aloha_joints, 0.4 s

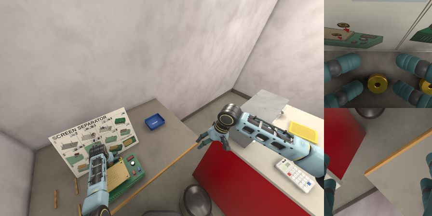R joints 47 61 -56 116 70 -94 -42, 418 -258 255, 0 0 -100, 0 100 0, 112, tips 19 -66 131, 19 66 131, -19 66 131, -19 -66 131. L joints 5 -8 27 81 -11 -73 101, 419 352 1, 12 9 -99, 58 -81 0, 34, tips 18 25 110, 19 -25 109, -19 -25 110, -19 25 109. Torso joints 920. Base. Head 0 43. Camera 136 -1 776, 73 0 -68, 0 -100 0
[0.086, -0.140, 0.470, 1.416, -0.195, -1.279, 1.759, 0.31, 0.018, 0.025, 0.110, 0.019, -0.025, 0.109, -0.019, -0.025, 0.110, -0.019, 0.025, 0.109, 0.815, 1.067, -0.973, 2.022, 1.226, -1.637, -0.736, 1.00, 0.019, -0.066, 0.131, 0.019, 0.066, 0.131, -0.019, 0.066, 0.131, -0.019, -0.066, 0.131, 0.920, 0.000, 0.000, 0.000, 0.000, 0.751]

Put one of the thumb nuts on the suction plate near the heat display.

[0.091, -0.136, 0.472, 1.388, -0.194, -1.257, 1.762, 0.31, 0.018, 0.026, 0.110, 0.019, -0.025, 0.109, -0.019, -0.025, 0.109, -0.019, 0.026, 0.109, 0.815, 1.066, -0.973, 2.021, 1.226, -1.637, -0.737, 1.00, 0.019, -0.066, 0.131, 0.019, 0.066, 0.131, -0.019, 0.066, 0.131, -0.019, -0.066, 0.131, 0.920, 0.000, 0.000, 0.000, -0.001, 0.751]
